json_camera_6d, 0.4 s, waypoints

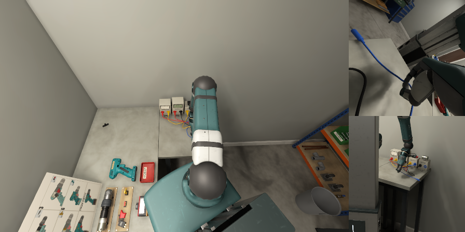R 127 162 1024, -21 66 72, 20 75 -63, 0, tips 18 37 107, 19 51 108, 7 45 63. Base. Camera 950, 0 -60 -80
{"arm": {"position": [0.127, 0.162, 1.024], "rotation": [0.957, -0.012, 0.289, 0.199, 0.753, -0.628], "gripper": 0.000, "thumb": [0.018, 0.037, 0.107], "index": [0.019, 0.051, 0.108], "middle": [0.007, 0.045, 0.063]}, "base": [0.000, 0.000, 0.000]}

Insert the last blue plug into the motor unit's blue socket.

{"arm": {"position": [0.053, 0.176, 1.037], "rotation": [0.900, -0.156, 0.407, 0.390, 0.706, -0.591], "gripper": 0.000, "thumb": [0.019, 0.046, 0.103], "index": [0.021, 0.044, 0.104], "middle": [0.007, 0.045, 0.063]}, "base": [0.000, 0.000, 0.000]}
